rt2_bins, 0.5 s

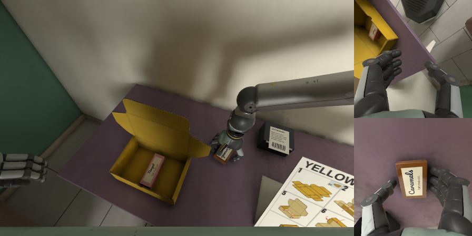R 437 -207 18, -1 -1 -100, 63 77 -1, 73, tips 0 -46 145, 23 45 146, 0 45 146, -23 45 146. L 275 416 191, 14 -40 -91, -30 86 -42, 50, tips 0 35 145, 23 -33 147, 0 -33 146, -23 -33 146. Base. Head 0 52. Camera 128 1 656, 61 0 -79, 0 -100 0

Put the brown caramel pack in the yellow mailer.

0 128 128 128 128 128 128 164 128 141 128 128 115 128 128 115 128 128 115 128 128 128 128 128 128 128 155 128 128 128 128 128 128 128 128 128 128 128 128 128 128 128 128 128
